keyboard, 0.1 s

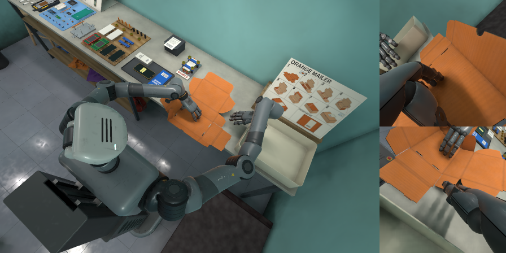R 424 897 456, 22 96 -16, -78 27 56, 28, tips 58 103 74, 33 143 97, 6 153 101, -22 144 97. L 89 958 560, 7 99 7, -81 2 58, 96, tips 17 13 122, 29 -106 123, 6 -108 124, -18 -107 121. Base. Camera 1775, 9 89 44, 100 -10 0

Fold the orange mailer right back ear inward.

R> f13 w2
